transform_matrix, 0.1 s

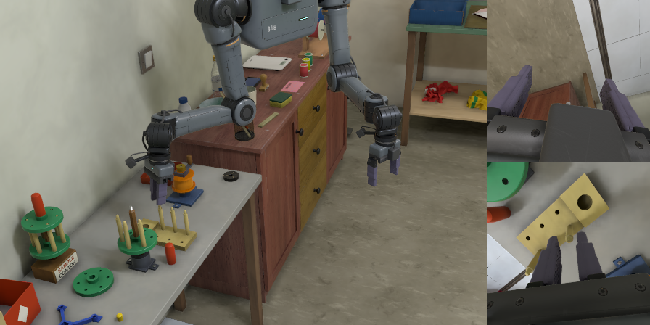R 119 -573 134, 0 -18 -98, -100 0 1, 24. L 459 61 98, 0 0 -100, 0 -100 0, 94. Base. Camera 1514 -1219 1092, -71 50 -49, 60 79 -7
right matrix: 0.003 -1.000 -0.005 0.119 -0.984 -0.002 -0.177 -0.573 0.177 0.005 -0.984 0.134; gripper: 0.024
left matrix: 1.000 0.000 0.000 0.459 0.000 -1.000 0.000 0.061 0.000 0.000 -1.000 0.098; gripper: 0.094
base: 0.000 0.000 0.000

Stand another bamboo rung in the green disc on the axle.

right matrix: 0.003 -1.000 -0.005 0.119 -0.984 -0.002 -0.176 -0.573 0.176 0.006 -0.984 0.131
left matrix: 1.000 0.000 0.000 0.459 0.000 -1.000 0.000 0.060 0.000 0.000 -1.000 0.098
